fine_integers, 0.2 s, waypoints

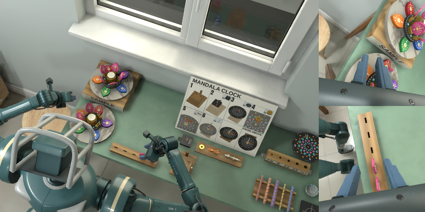R 370 -191 102, 0 50 -87, 100 -1 0, 48. L 487 239 124, 59 -19 -78, 29 -86 42, 16. Base. Camera -296 -405 1759, 48 13 -87, 36 -93 7
37037,-19140,10166,-19330,-19227,-5180,4786,48670,23920,12360,26234,5914,8140,1584,0,0,0

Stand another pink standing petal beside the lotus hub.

37147,-18923,8287,-19312,-19206,-5275,4787,48681,23917,12355,26234,5913,8138,1584,6,-5,0
